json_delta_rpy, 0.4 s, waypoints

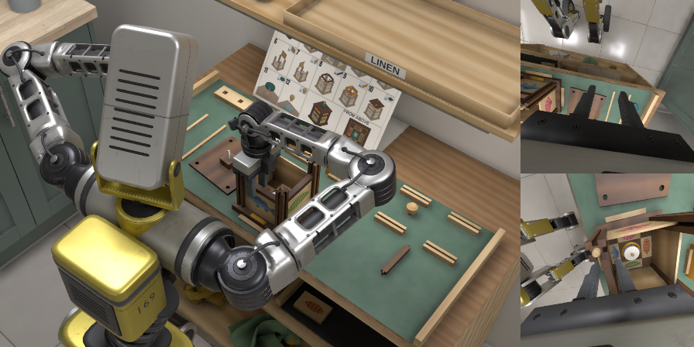R 358 -17 125, 0 0 -100, 100 -8 0, 30. L 278 222 211, 0 0 -100, 10 100 0, 42. Base. Camera -451 -618 1235, 55 40 -73, 59 -81 0

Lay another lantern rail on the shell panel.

{"right": {"position": {"x": 1.0, "y": -3.4, "z": 26.5}, "rotation": {"roll": 0.0, "pitch": 0.1, "yaw": 1.0}, "grip": 0.33}}
